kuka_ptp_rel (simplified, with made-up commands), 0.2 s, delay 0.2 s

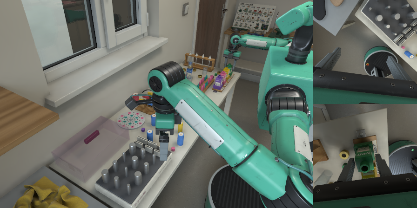R joints 111 110 -109 118 -95 94 -71, 331 -595 74, 1 1 -100, -98 18 -1, 50. L joints 166 84 -137 104 -78 115 -140, 420 555 315, 1 2 -100, 35 -94 -1, 110. Torso joints 528. Base. Camera 255 1016 783, 31 -77 -56, -93 -38 0

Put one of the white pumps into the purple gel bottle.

R: PTP_REL {A1 1.44, A2 -0.18, A3 0.93, A4 0.01, A5 0.69, A6 2.24, A7 0.16}
L: PTP_REL {A1 0.04, A2 -0.14, A3 0.04, A4 -0.13, A5 0.11, A6 0.07, A7 -0.03}
SET_torso({t1 -1.4})
